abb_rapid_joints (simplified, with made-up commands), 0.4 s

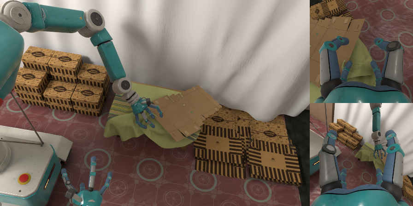R joints 43 23 -10 90 105 -88 32, 457 -71 446, -31 94 -15, 90 25 -35, 126, tips 0 -73 123, 72 0 123, 0 72 123, -72 0 123. L joints 62 62 -78 86 162 21 48, 620 304 258, 72 -27 -64, 10 -87 48, 77, tips 0 45 124, 45 0 123, 0 -45 123, -45 0 123. Torso joints 19. Camera 661 -401 1263, -4 63 -78, 99 15 7
T_ROB_R: MoveAbsJ [43.4,23.0,-10.4,89.6,104.6,-88.4,31.6], v10, fine, tool0;
T_ROB_R: g_MoveTo 126.1;
T_ROB_R: Set_thumb [0.0,-72.5,123.2];
T_ROB_R: Set_index [72.4,0.0,123.3];
T_ROB_R: Set_middle [0.0,72.4,123.3];
T_ROB_R: Set_ring [-72.4,0.0,123.3];
T_ROB_L: MoveAbsJ [61.8,61.8,-77.9,85.8,161.7,20.7,48.5], v10, fine, tool0;
T_ROB_L: g_MoveTo 77.1;
T_ROB_L: Set_thumb [0.0,45.5,123.5];
T_ROB_L: Set_index [45.1,0.0,122.8];
T_ROB_L: Set_middle [0.0,-45.0,122.8];
T_ROB_L: Set_ring [-44.9,0.0,123.1];
Set_torso [19.1];

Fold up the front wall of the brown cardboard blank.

T_ROB_R: MoveAbsJ [43.5,23.0,-10.4,89.7,104.7,-88.4,31.8], v10, fine, tool0;
T_ROB_L: MoveAbsJ [77.5,66.7,-98.4,80.8,163.9,1.1,51.1], v300, fine, tool0;
T_ROB_L: g_MoveTo 76.7;
T_ROB_L: Set_index [45.1,0.0,122.9];
T_ROB_L: Set_middle [0.0,-44.9,122.4];
T_ROB_L: Set_ring [-44.8,0.0,123.2];
